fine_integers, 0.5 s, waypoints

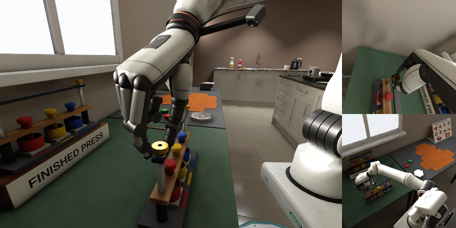R 541 191 194, 1 0 -100, 67 75 0, 16, tips 20 41 177, 22 94 178, 9 63 98, -14 59 88, -31 57 79. Base. Camera 509 453 337, 4 -94 -33, -100 -4 0
54088,19095,19362,11191,29288,34,1580,1983,4128,17702,2234,9387,17787,941,6291,9816,-1381,5871,8762,-3090,5739,7885,0,0,0

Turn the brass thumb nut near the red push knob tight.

54094,19101,19365,11193,29281,29,0,367,5515,17618,3871,8076,17696,936,6284,9736,-1393,5879,8711,-3057,5737,7883,-1,8,0
